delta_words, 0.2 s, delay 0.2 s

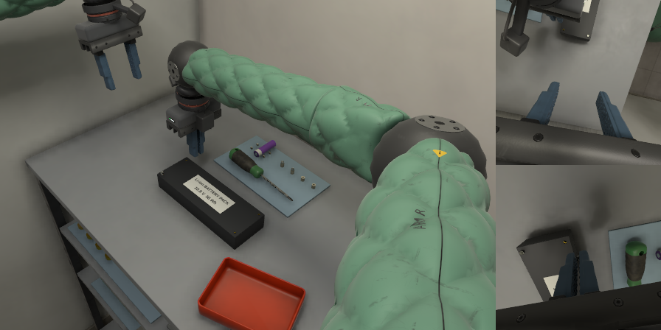R -91 622 742, 0 100 0, 70 0 71, 6. L -236 470 779, 15 98 -14, -70 1 -72, 52. Base. Camera 698, 2 67 74, 100 -4 0

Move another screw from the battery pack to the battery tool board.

R right 109 up 5 near 9 tipaway 0 close 5 L right 2 tipaway 0 B500500500
